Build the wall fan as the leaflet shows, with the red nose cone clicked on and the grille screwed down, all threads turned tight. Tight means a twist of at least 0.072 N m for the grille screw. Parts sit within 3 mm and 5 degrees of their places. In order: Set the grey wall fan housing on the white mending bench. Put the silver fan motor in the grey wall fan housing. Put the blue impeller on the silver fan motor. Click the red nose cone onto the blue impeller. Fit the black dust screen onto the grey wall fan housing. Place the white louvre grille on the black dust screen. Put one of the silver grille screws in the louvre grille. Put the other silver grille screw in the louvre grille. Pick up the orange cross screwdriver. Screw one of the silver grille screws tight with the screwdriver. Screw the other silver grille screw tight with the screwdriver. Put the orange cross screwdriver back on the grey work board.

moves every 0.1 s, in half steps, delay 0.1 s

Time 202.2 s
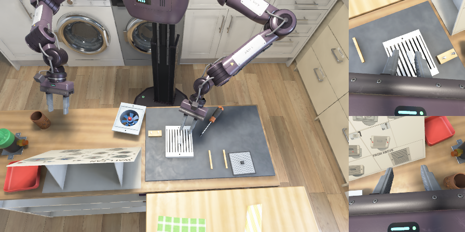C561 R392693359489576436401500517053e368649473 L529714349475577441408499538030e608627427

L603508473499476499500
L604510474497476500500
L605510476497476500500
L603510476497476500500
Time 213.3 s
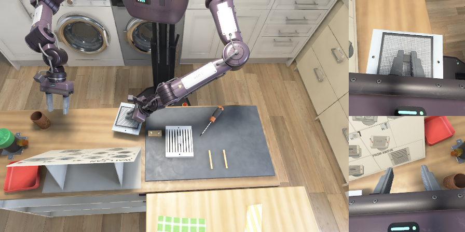C561 R392693359489576436401500517053e368649473 L456726375434575509515501599013e565643397

L501492501
hold
hold
L501504501499500501500
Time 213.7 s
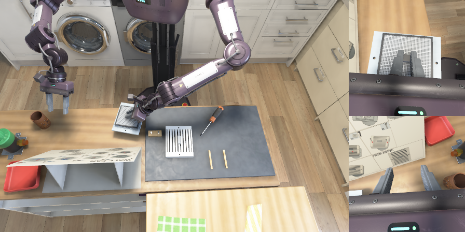C561 R392693359489576436401500517053e368649473 L455725375434574509515501599013e565642397

L501510501
L503512503499500501500
L503512503499500501500
hold
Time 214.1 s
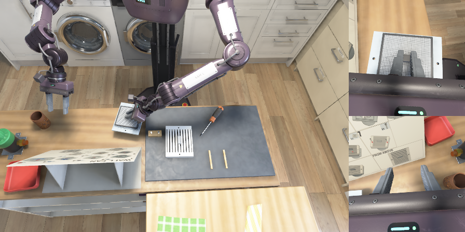C561 R392693359489576436401500517053e368649473 L455726375432573509515501599013e565643397

L503508503
hold
hold
L504496504497500494500
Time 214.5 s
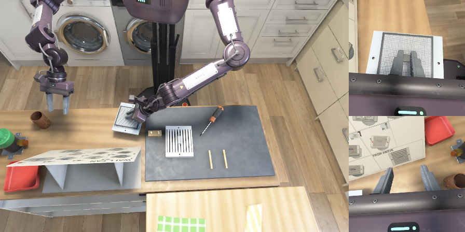C561 R392693359489576436401500517053e368649473 L455727375432572509515502599013e565644397

L504488504498502493500
L503490503498502496500
hold
hold
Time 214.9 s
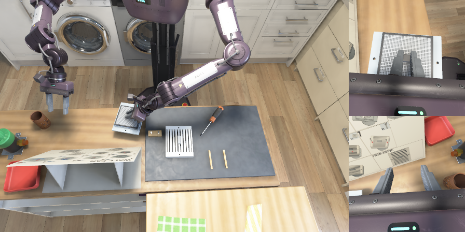C561 R392693359489576436401500517053e368649473 L455726376434575509516502599013e565643397

hold
L501502501
L501508501499498499500
L504510501
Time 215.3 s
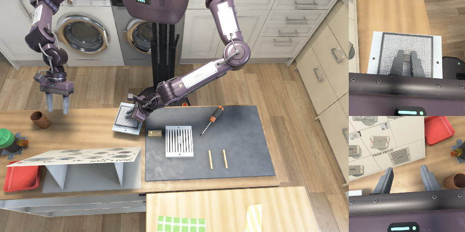C561 R392693359489576436401500517053e368649473 L455726376434575508516503599013e565643397

L506512503
hold
L506510503498498496500
L504508501
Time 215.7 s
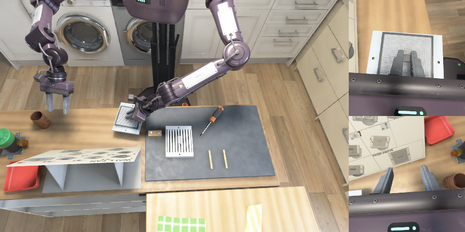C561 R392693359489576436401500517053e368649473 L455727376433574508515502599013e565643397

hold
L504506501
L504498501497500494500
L506490503
L504490501
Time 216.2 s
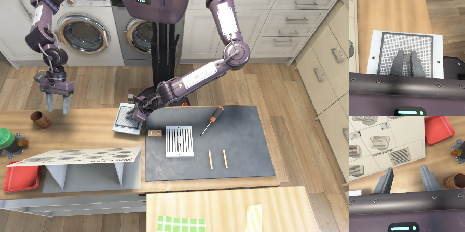C561 R392693359489576436401500517053e368649473 L456726376435576507515503599013e565643397

hold
L503496503500500500500
hold
L501500501
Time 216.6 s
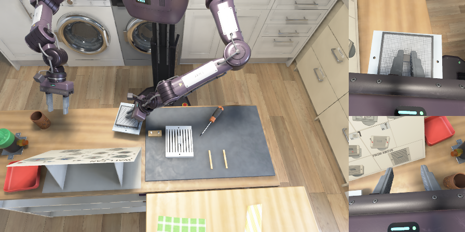C561 R392693359489576436401500517053e368649473 L456726376436576507515503599013e565642397

L501504501
L503508503
L503510503499498499500
L503510503
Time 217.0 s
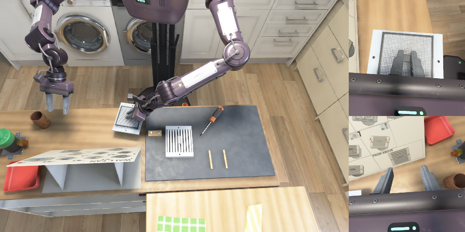C561 R392693359489576436401500517053e368649473 L456728376436576507514503599013e565643397

L503506503
L503504503500500500500
hold
hold
L501498501
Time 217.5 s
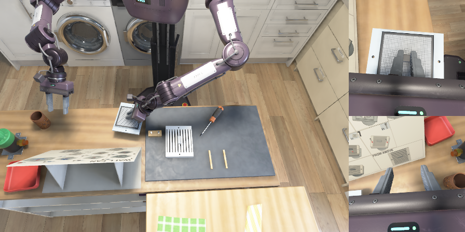C561 R392693359489576436401500517053e368649473 L456728376436577507514502599013e564643397

hold
L501498501500500500500
hold
L503498503500500500515
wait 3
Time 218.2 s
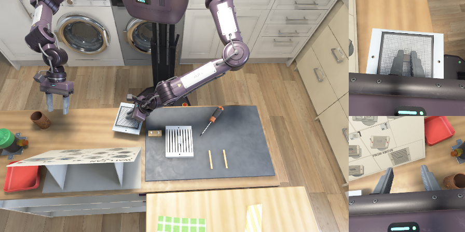C561 R392693359489576436401500517053e368649473 L456728376437577507514502599017e564643397

hold
hold
hold
L504486501
L504466501
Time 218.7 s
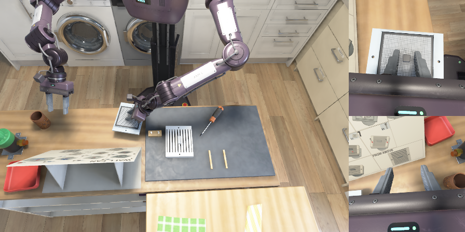C561 R392693359489576436401500517053e368649473 L456727376437577507514502599028e564642396

L504440501497498500500
L507420498
L513408498500494500500
L518404492501490501500
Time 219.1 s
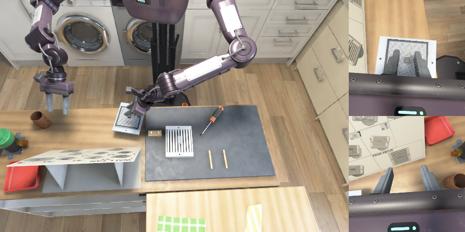C561 R392693359489576436401500517053e368649473 L457710375436577504511504599028e570636396

L528406485501484501500
L539410479501478499500
L552418472501472499500
L563428466500466500500
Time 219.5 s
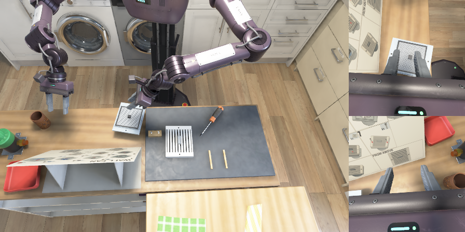C561 R392693359489576436401500517053e368649473 L465691370437577494494503600028e580628398

L574442460500460500500
L582456454500456500500
L588468451501452501500
L592476452501450501500
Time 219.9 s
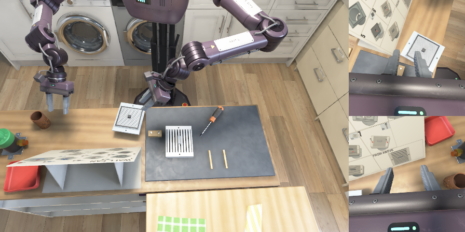C561 R392693359489576436401500517053e368649473 L480681361441577476466503594028e590624404

L594482456500450500500
L595484458500450500500
L598486460500450500500e532482536
L599488465500450500500
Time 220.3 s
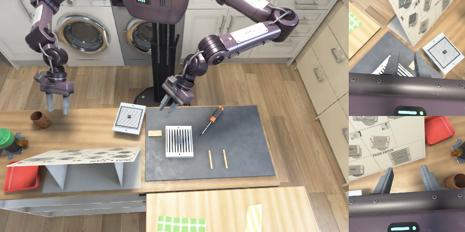C561 R392693359489576436401500517053e368649473 L502677351454577456433502574028e600621414

L600490468500450500500
L600494470500450500500
L595498472500452500500
L593504475500454500500
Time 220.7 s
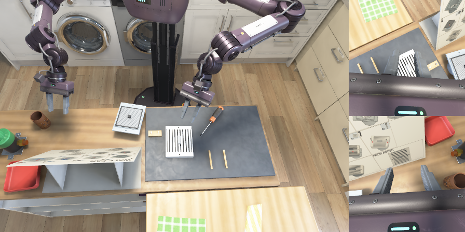C561 R392693359489576436401500517053e368649473 L526675343476577441408501539028e607618424

L580514479500460500500
L565522484500468500500
L541526489500480500500
L520524497499490499500
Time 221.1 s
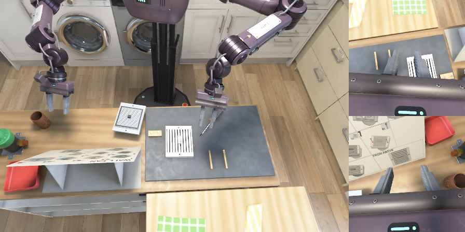C561 R392693359489576436401500517053e368649473 L541680339490577437401501516028e609618426

L507516501
hold
hold
hold
hold
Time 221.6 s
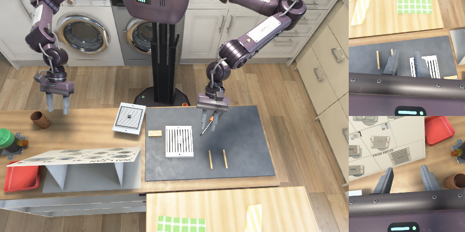C561 R392693359489576436401500517053e368649473 L541682339492576436401502514028e609618427

hold
L497498503
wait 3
B501500503
B505500515
